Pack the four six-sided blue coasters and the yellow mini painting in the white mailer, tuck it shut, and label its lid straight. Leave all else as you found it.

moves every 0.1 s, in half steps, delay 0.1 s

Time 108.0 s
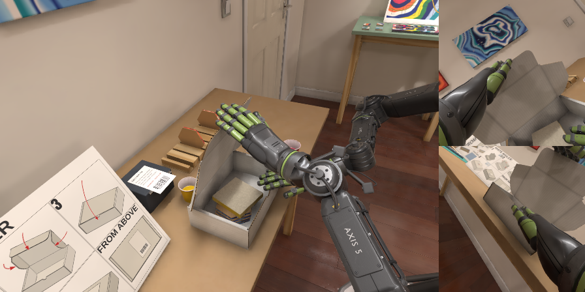C537 R540655386452587494413451489030t556604574i526645595m504654602r482645597l460623585e622627459 L507604380449565556542576450029t555396574i526357596m505346602r482353596l460375582e559611270

Rl499500500 L514536492r499502500l500503503
Ri500493508 L509538493r499501498l500503504
Ri500492509 L506540496i500501502m499500499r499500497l500505507
Rl501500500 L503548499i500501502r500501500
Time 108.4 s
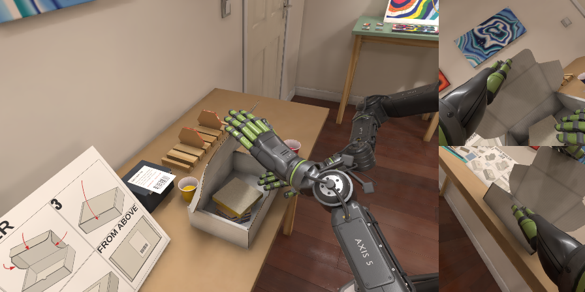C537 R540655386452587494413451489030t556604574i526645595m504654602r482645597l460623585e622627459 L510607378448564556541576450031t555396574i527355594m505344600r482354594l460372578e562614268

Ri501491509l501500500 L496554500m499502503r501501503l499508510
Ri501491509 L490562505i500504505m499502503l499509512
L485566505495500485500m499504504l499510513e503508503
Ri501492509 L488556504492500482500i500504504m499502502r500502504l499509511e494492500
